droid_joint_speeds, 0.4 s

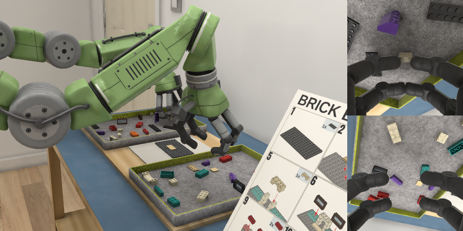R joints 9 -15 65 72 64 -142 -64, 521 -229 114, 22 10 -97, -42 91 0, 35, tips 18 -26 131, 18 25 130, -18 25 130, -18 -25 130. L joints 5 21 44 33 49 -109 -116, 655 187 36, 16 -23 -96, 83 55 0, 10, tips 18 13 131, 18 -13 131, -18 -6 130, -18 7 130. Torso joints 682. Base. Camera 113 -865 425, 43 85 -31, 89 -45 1

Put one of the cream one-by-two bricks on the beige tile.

[0.00, 0.00, 0.00, 0.00, 0.00, 0.00, 0.00, 0.72, 0.000, 0.000, 0.000, 0.000, 0.000, 0.000, 0.000, 0.000, 0.000, 0.000, 0.000, 0.000, 0.00, -0.01, 0.10, -0.01, 0.06, -0.12, 0.08, 1.00, 0.000, 0.000, 0.000, 0.000, 0.000, 0.000, 0.000, 0.000, 0.000, 0.000, 0.000, 0.000, 0.000, 0.000, 0.000, 0.000]
